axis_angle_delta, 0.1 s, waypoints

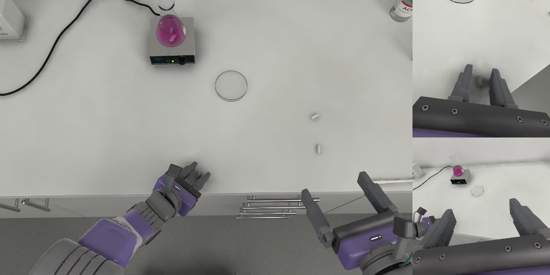R 329 -307 298, 86 25 -44, 28 -96 -1, 94. L 427 -70 18, 61 -50 -61, -64 -77 0, 31. Camera 215 -90 921, 32 0 -95, -1 -100 -1

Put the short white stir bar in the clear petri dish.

left position: 0.0 0.0 0.0; rotation: 0.08 0.79 -0.61 0.1; gripper: 0.0
